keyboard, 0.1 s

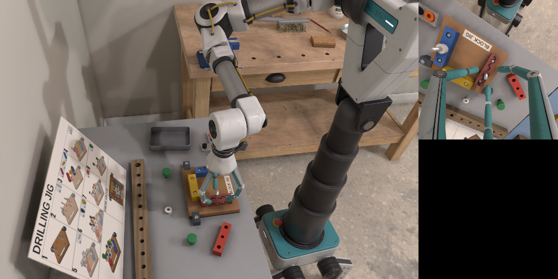R 71 877 619, 0 100 0, 19 0 -98, 52, tips 0 -32 199, 28 16 199, -28 16 199. Camera 944, 4 72 70, 100 -5 0

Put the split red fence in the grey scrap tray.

> f3 x1
